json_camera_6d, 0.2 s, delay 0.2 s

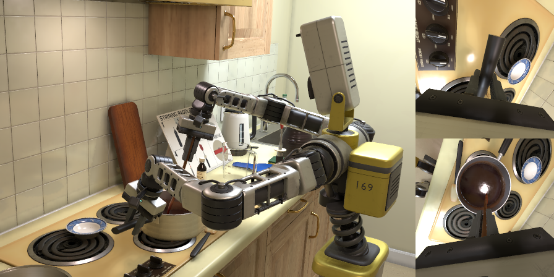R -63 58 1524, -28 94 20, -94 -23 -26, 9. L -210 244 1349, -41 82 41, -76 -55 35, 23. Base. Camera 673, 4 -97 -25
{"right": {"position": [-0.063, 0.058, 1.524], "rotation": [0.197, 0.258, -0.946, -0.939, -0.229, -0.258], "gripper": 0.009}, "left": {"position": [-0.210, 0.244, 1.349], "rotation": [-0.512, 0.169, -0.842, -0.757, -0.552, 0.350], "gripper": 0.023}, "base": [0.000, 0.000, 0.000]}

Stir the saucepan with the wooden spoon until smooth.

{"right": {"position": [-0.012, 0.059, 1.507], "rotation": [0.208, 0.210, -0.955, -0.957, -0.157, -0.243], "gripper": 0.000}, "left": {"position": [-0.209, 0.244, 1.350], "rotation": [-0.516, 0.167, -0.840, -0.755, -0.551, 0.354], "gripper": 0.017}, "base": [0.000, 0.000, 0.000]}
